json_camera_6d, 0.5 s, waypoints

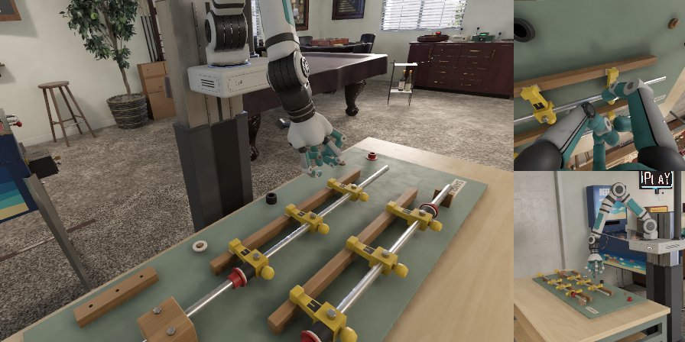R 163 -9 700, 40 77 50, 88 -17 -44, 39, tips 0 28 100, 18 -6 138, 16 22 109, -16 22 108, -20 -6 140. Base. Camera 452, -6 -88 -47
{"arm": {"position": [0.163, -0.009, 0.700], "rotation": [0.257, -0.613, 0.747, 0.882, -0.168, -0.441], "gripper": 0.039, "thumb": [0.000, 0.028, 0.100], "index": [0.018, -0.006, 0.138], "middle": [0.016, 0.022, 0.109], "ring": [-0.016, 0.022, 0.108], "little": [-0.020, -0.006, 0.140]}, "base": [0.000, 0.000, 0.000]}

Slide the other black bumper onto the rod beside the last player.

{"arm": {"position": [0.119, 0.004, 0.712], "rotation": [-0.089, -0.624, 0.777, 0.840, -0.466, -0.278], "gripper": 0.039, "thumb": [0.000, 0.028, 0.100], "index": [0.025, -0.008, 0.145], "middle": [0.016, 0.023, 0.109], "ring": [-0.016, 0.022, 0.108], "little": [-0.026, -0.008, 0.146]}, "base": [0.000, 0.000, 0.000]}
